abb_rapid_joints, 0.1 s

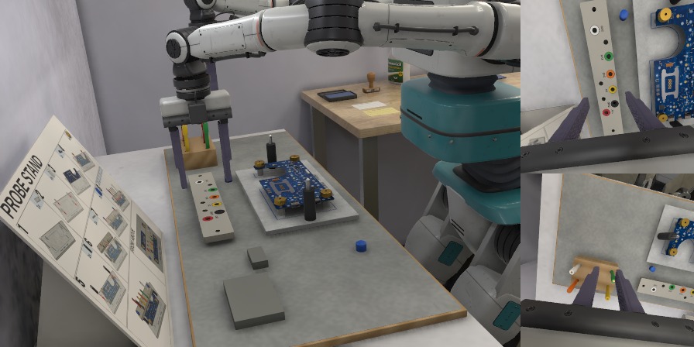R joints 94 43 -80 75 89 -103 22, 547 -299 165, 0 0 -100, -17 98 0, 34. L joints 99 3 -108 50 -71 83 -39, 580 39 94, -1 0 -100, -100 -10 1, 76. Torso joints 314. Base. Camera 550 1031 461, -7 -93 -35, -99 11 -9
T_ROB_R: MoveAbsJ [93.5,43.0,-79.7,75.3,89.2,-102.9,22.4], vmax, fine, tool0;
T_ROB_R: g_MoveTo 34.2;
T_ROB_L: MoveAbsJ [99.4,2.7,-107.9,50.4,-71.2,83.2,-39.5], vmax, fine, tool0;
T_ROB_L: g_MoveTo 76.3;
Set_torso [314.1];
Set_base [0.0,0.0,0.0];

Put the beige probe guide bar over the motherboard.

T_ROB_L: MoveAbsJ [96.3,-1.4,-108.4,45.7,-72.2,81.3,-39.8], vmax, fine, tool0;
Set_base [-0.1,0.0,0.0];
